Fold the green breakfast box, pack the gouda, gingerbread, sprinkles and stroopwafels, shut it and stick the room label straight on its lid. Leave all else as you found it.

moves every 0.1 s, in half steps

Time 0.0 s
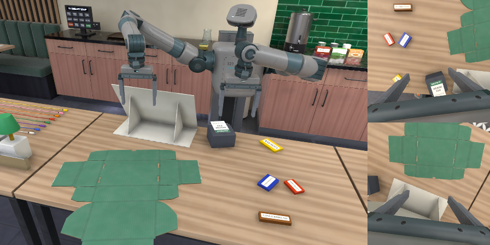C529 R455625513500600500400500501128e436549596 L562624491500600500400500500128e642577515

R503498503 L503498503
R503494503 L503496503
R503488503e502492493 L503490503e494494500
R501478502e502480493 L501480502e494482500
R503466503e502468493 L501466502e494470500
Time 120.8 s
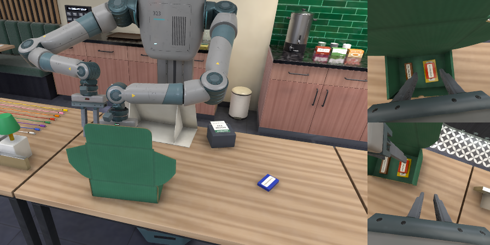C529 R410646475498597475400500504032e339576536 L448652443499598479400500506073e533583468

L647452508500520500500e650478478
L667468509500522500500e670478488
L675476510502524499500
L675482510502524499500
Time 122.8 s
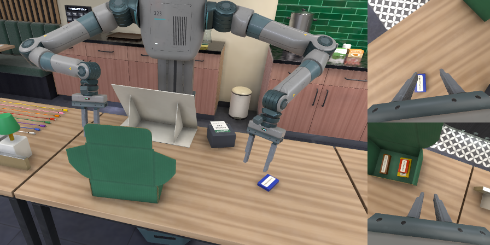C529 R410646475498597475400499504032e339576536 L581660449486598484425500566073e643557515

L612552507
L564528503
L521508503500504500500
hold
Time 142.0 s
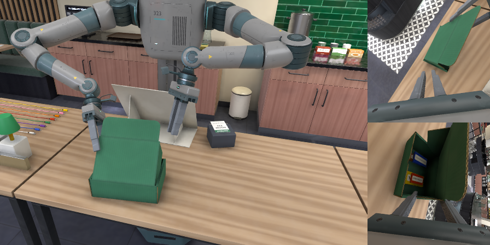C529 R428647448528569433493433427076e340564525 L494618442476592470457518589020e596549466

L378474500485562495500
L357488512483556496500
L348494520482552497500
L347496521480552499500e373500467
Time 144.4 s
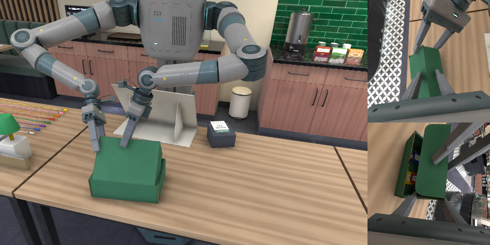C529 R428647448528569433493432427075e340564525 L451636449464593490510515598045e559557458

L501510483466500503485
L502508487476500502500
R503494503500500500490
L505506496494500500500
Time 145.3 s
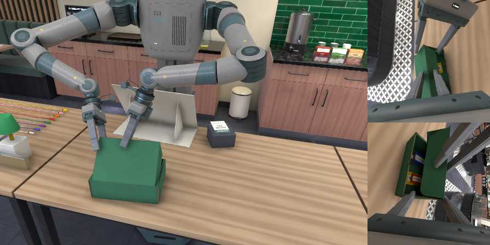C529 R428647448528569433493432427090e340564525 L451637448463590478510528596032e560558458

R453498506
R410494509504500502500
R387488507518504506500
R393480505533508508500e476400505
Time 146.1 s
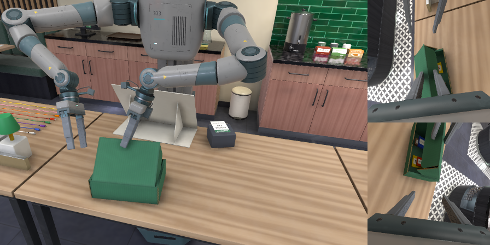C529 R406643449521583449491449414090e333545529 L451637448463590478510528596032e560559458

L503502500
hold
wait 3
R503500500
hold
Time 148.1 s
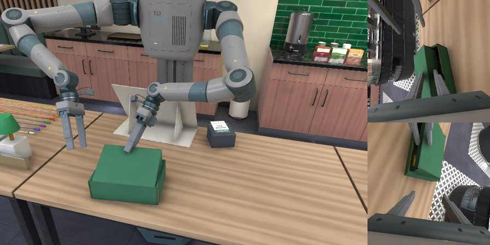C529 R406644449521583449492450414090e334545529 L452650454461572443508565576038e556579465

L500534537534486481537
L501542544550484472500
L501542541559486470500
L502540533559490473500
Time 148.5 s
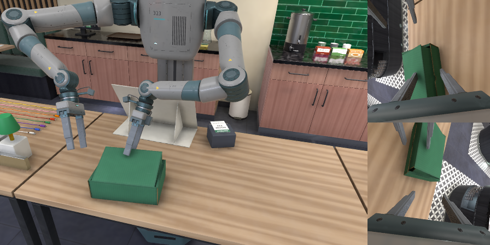C529 R406644449521583449492450414090e334545529 L452656460475587458508545589075e548578464

L501536523554494480500
L502532514541496489500
L502524509527498495500
L502516506
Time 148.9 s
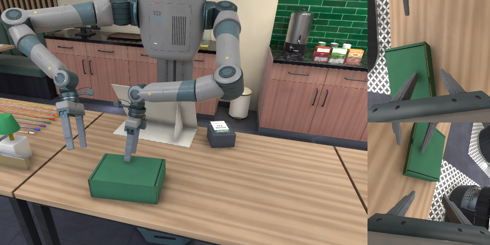C529 R406644449521583449492450414090e334545529 L452662462484597481508520598075e545577464

L501504504
L501480504
L503456503
L501432502e503458482
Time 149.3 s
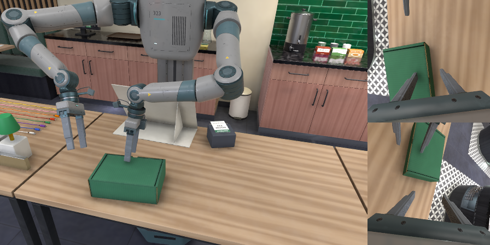C529 R406644449521583449492450414090e334545529 L452660463484597483508518598075e545576463

L503426500e504452480
L503444503
hold
hold
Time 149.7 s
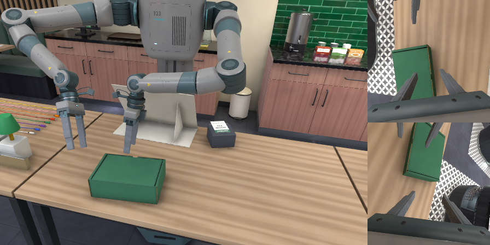C529 R406644449521583449492450414090e334545529 L452651463484597483508518598075e545570461

hold
hold
L548494519523482517460
L592488539546464535460
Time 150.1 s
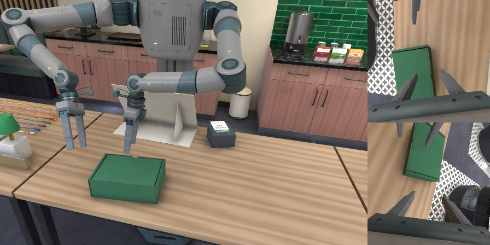C529 R406644449521583449491450414090e334545529 L453650463483597485507516598073e547570461

L634484554563450549460
L646478559568444555489
L646476559571442555500
L643474559571442555500e741524632
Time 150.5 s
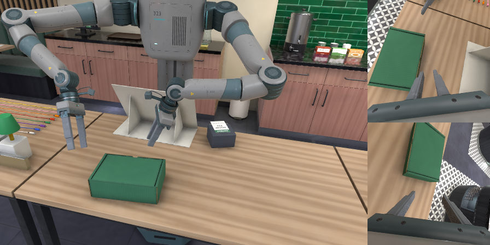C529 R406644449521583449492450414090e334545529 L475648472457590511478478595030e588578472

L643472559573444553500e724512652
L645470557571444555500e705502669
L642470554570444553500
L638474553566444552500
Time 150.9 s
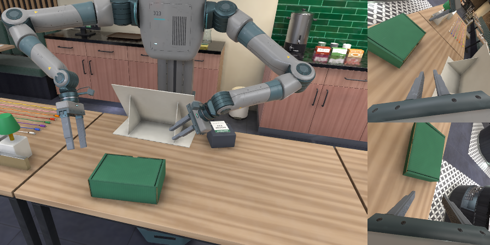C529 R406644449521583449492450414090e334545529 L497643482428565525465435568030e622580498

L627478552563446549500
L617482552560448546500
L607484556556452544500
L607488563554456541500
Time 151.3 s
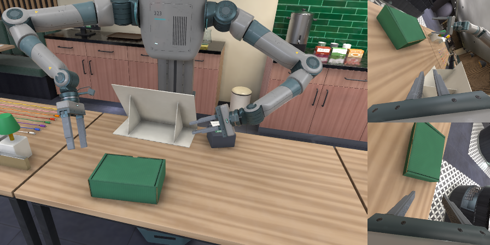C529 R406644449521583449492449414090e334545529 L517640490408536518471409531030e640579525

L607492572544462536500
L602500578529474525500
L593506583516484515500
L582510585508492506500e528460566
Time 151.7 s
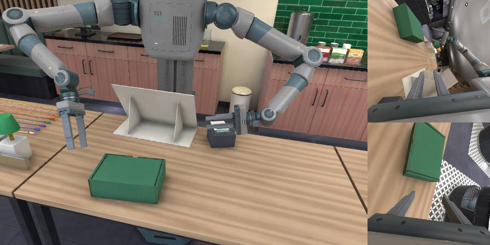C529 R406644449521583449492449414090e334545529 L534640502402518506483402508030e648573542

L570512587505496503500e522470568
L562514590504498502500e516480571
L557516593504498505500e512484572
L554518596e509486569
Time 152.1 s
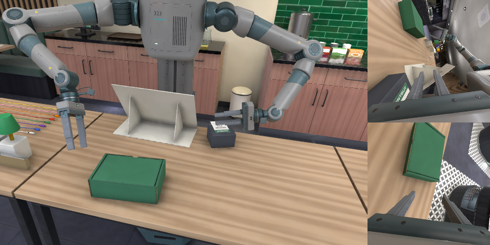C529 R406644449521583449492450414090e334545529 L545642516401516505484401505030e651568554

L555520603503498503500e508484570
L557524609504498502500e505486573
L561524619505498503500e503486574
L565526627505496503500e500486577
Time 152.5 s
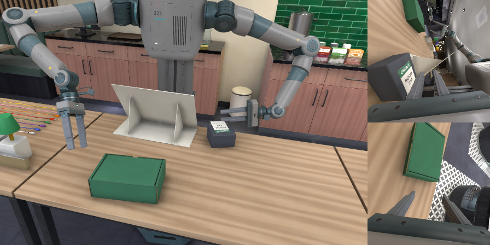C529 R406644449521583449492450414090e334545529 L554646533401514503486401503030e652565566

L558524613e498490565
L538514578503498503500e498494541
hold
R498500501
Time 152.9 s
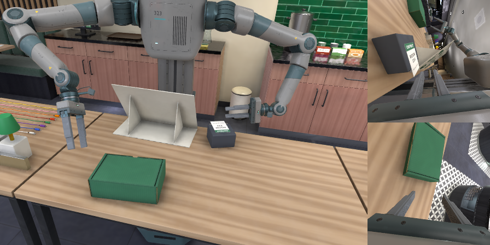C529 R406644449521583449492449414090e334545529 L562649548401513502487401501030e652564574

hold
hold
hold
hold
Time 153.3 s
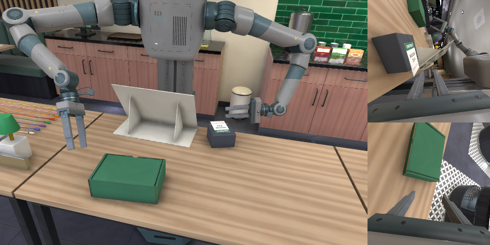C529 R406644449521583449492450414090e334545529 L562649548401512502488401500030e652564574

L500500503
hold
hold
L500522500e489528520
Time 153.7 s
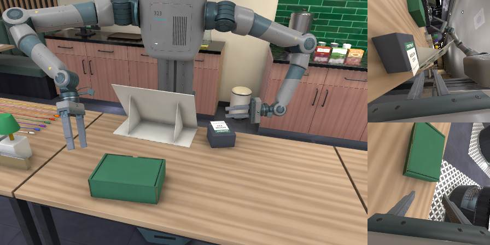C529 R406644449521583449492450414090e334545529 L562649548401512502488401500030e652564574

L499546498e476556539
L497566497e464580553
L493568501e458584549
L486550502e464564541
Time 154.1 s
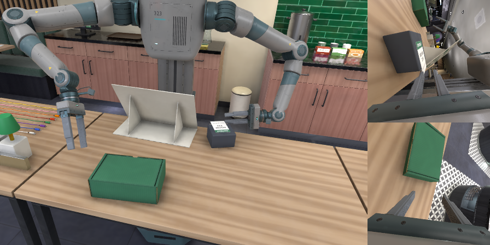C529 R406644449521583449492449414090e334545529 L562658547401511502489401501027e647575581

L476528502e473542534
L463522503e478532532
L450522503
L437520504
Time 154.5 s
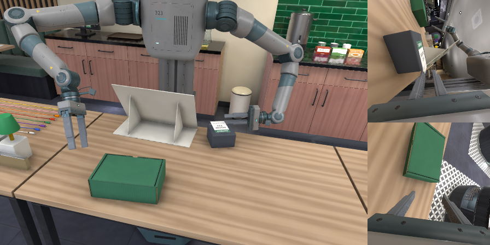C529 R407643449521583449492449414090e334545528 L561659547400509502491400501024e644579586

L427520505
L494498500500500500500 B500500500
R489504499 B500500500
L503498497500500500500
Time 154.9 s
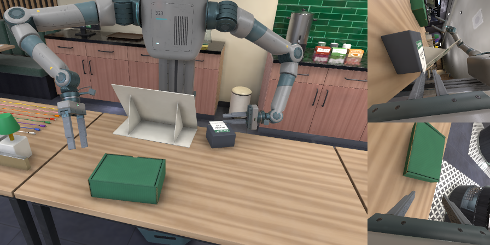C529 R407644449521583449492449414090e334545529 L559659548401510502490400501026e644579587

hold
R500498500 L507500496500500500497
L509500498500500497505
L508496503
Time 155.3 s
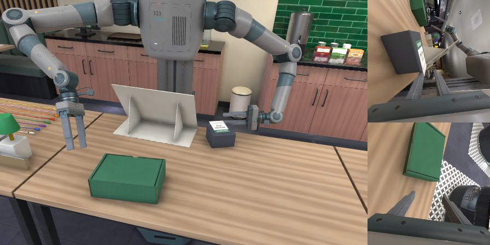C529 R406644449521583449492450414090e334545529 L559658548400509502491400501034e643580587

L515496505499494496500e498488525
L528500505500478494500e485486566
L534508505502470493500e472492593
L524518506502474493500e466510580
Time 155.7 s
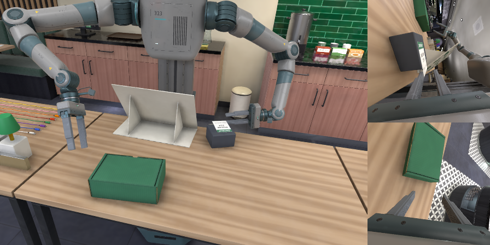C529 R407644449521583449492450414090e334545528 L564659548401512492488401499034e642578595

L511522504e469522550
L503518500e480520520
L500510497500498500500e490514506
Le496506501
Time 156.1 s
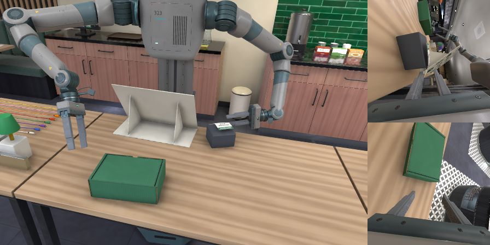C529 R406644449521583449492450414090e334545528 L565662548402513488487401498034e638581601

hold
hold
hold
hold
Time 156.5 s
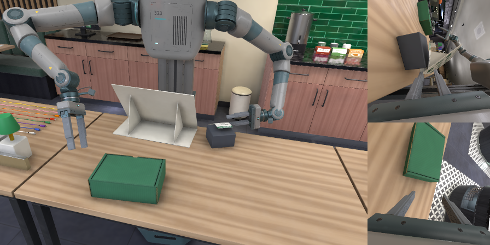C529 R407644449521583449492449414090e334545528 L565662548402513488487401499034e638581601

L500500503
hold
hold
hold
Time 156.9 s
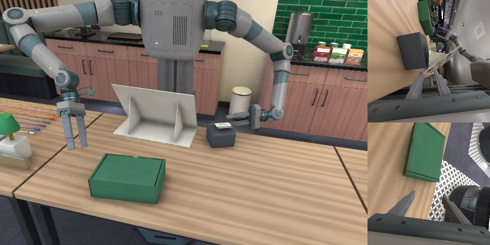C529 R407644449521583449492450414090e334545528 L565662548402513488487401498034e638581601

hold
L491498502
L481498503
L474498504
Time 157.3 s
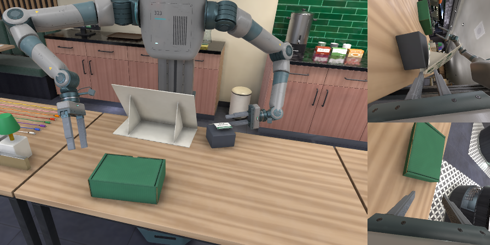C529 R407644449521583449492450414090e334545528 L563662548402513488487401498034e638581602

L474498504
L481498503
L489498502
hold
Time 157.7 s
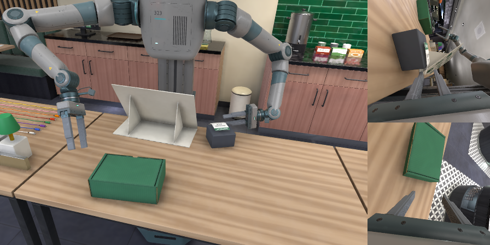C529 R406644449521583449492450414090e334545528 L560661548402513488487401498034e637582602

hold
hold
R541466480505488496460
R582434463508478493460
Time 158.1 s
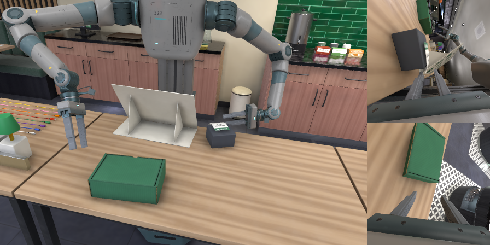C529 R409642448523584450494451413066e335544528 L560661549402513488487401499034e637582602

R620410455509468489460
R634412466512466490478
R642428493514464488500e564426405
R649448522515464490500
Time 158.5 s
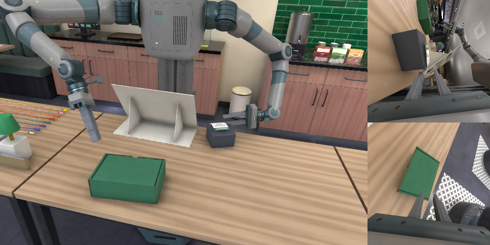C529 R431629443537585462508457410030e343533513 L560661548402513488487401498034e637582602

R652470554516462491500
R656486577516462491500
R658494588516462491500
R659496592516464491500e590500417
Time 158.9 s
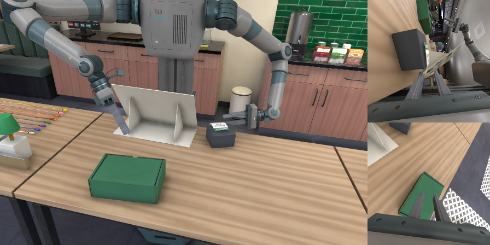C529 R456626454547586479525464410030e354528499 L560661548402513488487401499034e636582602

R660498594516464494500
R659498595516464494500
R658496594516464494500
R656498595518464493500 L500498503
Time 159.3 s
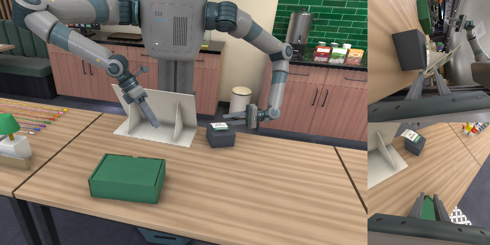C529 R483626469552586497542471414030e371529485 L560661548402513488487401498034e637582603

R656498592517464496500e637512423
R655500593517464496500e648516430
R655498591517464498500
R654500592517464498500
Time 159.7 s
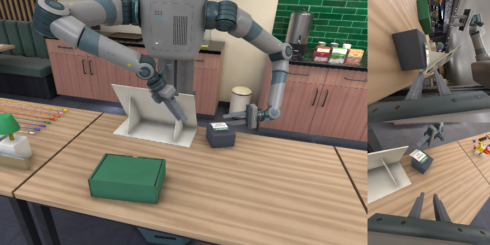C529 R508627484551584516559479422030e394531473 L560662548402513488487401498034e637582603

R654498592517464501500
R654496592516464500500e662552471
R651496592516464500500e664558482
R646500593516466500500e664560493
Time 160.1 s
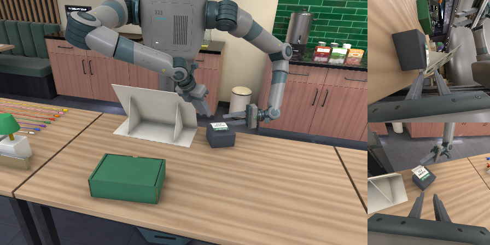C529 R534626498546582534574486434030e421539468 L560661548402513488487401498034e637582602

R631514596517466501500e656574506
R610532603517466501500e643580516
R580558611517466504500
R552582619517466504500
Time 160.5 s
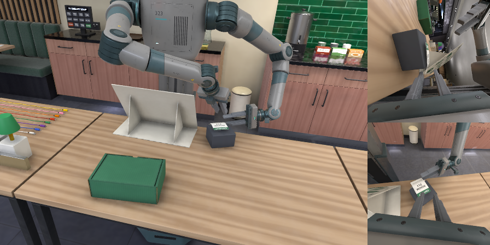C529 R552633515535579550586494449030e445551469 L561662548402513488487401498034e637582603

R528600621515466505500
R514608614514468504500e582606548
R505606585508476503500
R502598551e537584542
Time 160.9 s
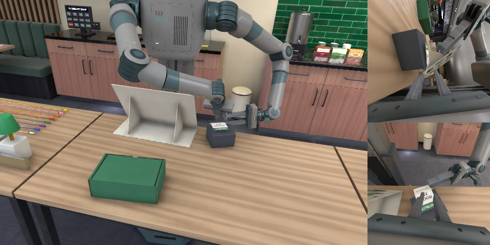C529 R555650532524575561593500464030e458569477 L560661548402513488487401498034e637582603

R500576524e512574535
R497556508e499560527
R497536503
R498526501
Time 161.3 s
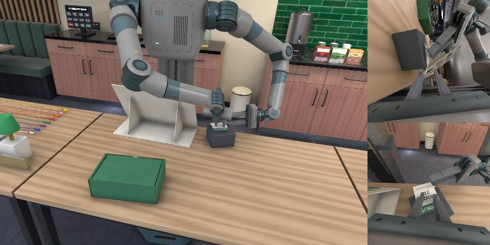C529 R555660533523575562594500465030e459579481 L560661548402513488487401498034e637582603

R498516501
hold
hold
hold
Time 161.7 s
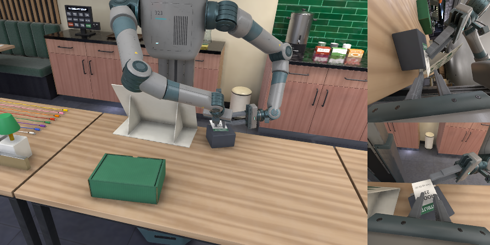C529 R555660533523575562594500465030e459581482 L560662548402513488487401498034e637582603

L490500504500504500500
L481500506500506503500
L470498505
L464498502
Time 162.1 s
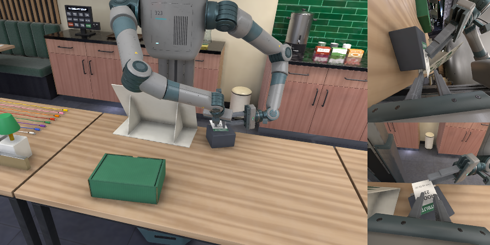C529 R555660533523575562594500465030e459581482 L557662549401512490488401499034e637583602

L460498500500502500500e498508494
R498504501 L462498499
R498492501 L473498499
R498482501
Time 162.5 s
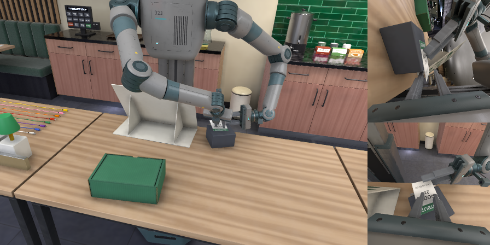C529 R555660533523575561594500465030e459581482 L552662548401512491488401499034e636585601

R498480501
hold
hold
hold
hold
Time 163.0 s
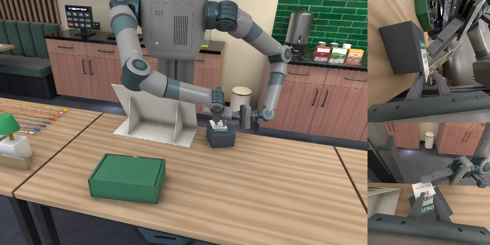C529 R555658533523576561594500465030e459579481 L552662548401512491488401499034e636585601

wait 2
R497498503
R495498504
hold
R495500504
hold
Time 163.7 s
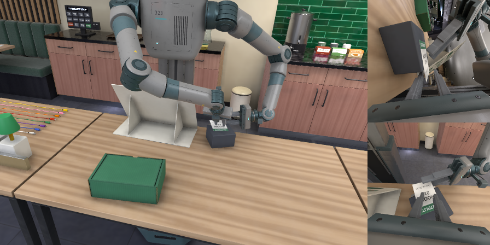C529 R554658533523576561594500465030e459579481 L552662548401512491488401499034e636585601

R497498503
hold
R498496501 L498498501500500500466
R496470495 L497498500
R495436485 L496498498499500498500
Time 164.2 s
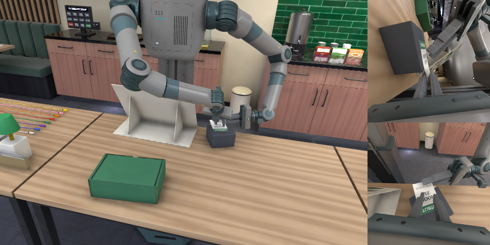C529 R554657533523576561594500465030e458579481 L552662548401512491488401498002e636585601

R489406459e484440469
R482396431e476432466 L496496501499500498500
R474398403e466432466
R469402387e461438470
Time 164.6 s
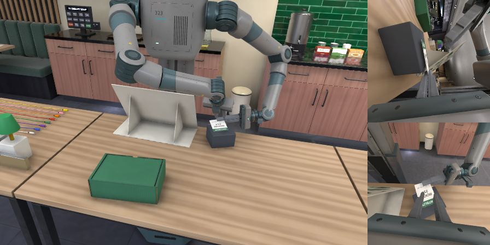C529 R552642524523576561593500464030e454568475 L552661548401512491488401499000e636584601

R456410385e452442472 L498490501
R441424389e445452476 L497480503
R420442398e429462479 L497470503
R403458406e415472484 L497468503
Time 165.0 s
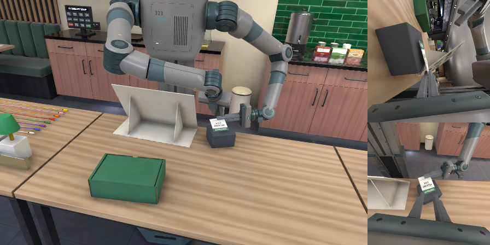C529 R544629505523576561593500464030e445560471 L552659548401512491488401499000e637583602

R416474433 L498474501
R447486464
hold
hold
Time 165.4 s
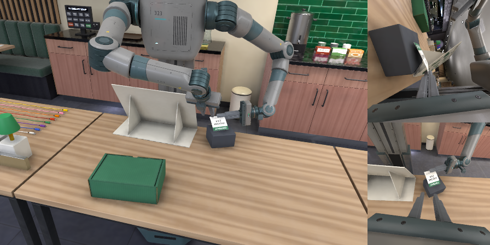C529 R533626496524575561593499464030e435557470 L551656548401513491487401499000e638580602

hold
hold
R454502468491520505470 L493460492
R413504433481540511500e391452494 L488424476e520458499
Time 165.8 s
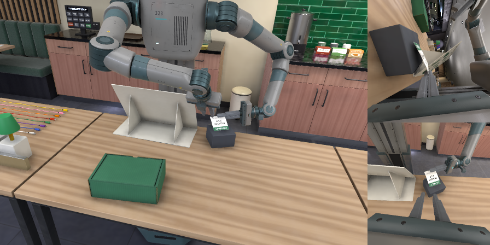C529 R533626495524576560593500463012e434557470 L552655548401512491488401499000e639579602

R371504400473558515500e349428496 L476404439500502500500e524464482
R358504390470564518500e346420506 L463408402500504500500
R358504390472566519500e361420514 L455418375500506500500
R366504394473566524500e388418517 L455426362500506500500
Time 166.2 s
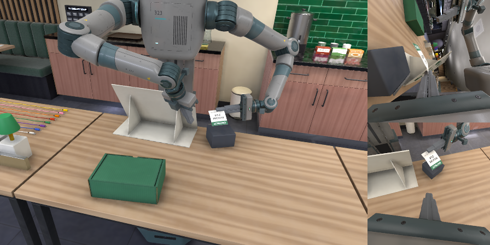C529 R511627478533587537575500434000e409545470 L547640534401513493487401499000e643575595

R370504396475566527500e408420519 L453430360498506501500
R367504395478566530500e425424520 L449436362498506501500e507542388
R364502395479566531500e440430520 L437444366498506501500e478576408
R363502394483566533500e459436517 L424454370500506500500e453604419
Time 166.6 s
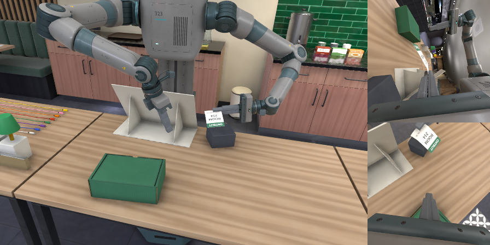C529 R490628460528595514545499411000e395532473 L539630511401512497488401500000e645581577

R359506392488566535500e474448512 L410470377500504500500e429630421
R355506387492566536500e487460509 L399484381500504500500e423624402
R354504386493568538500e497468503 L391492383500504500500e421608384
R362504392495564536500e507478499 L386496384500504500500
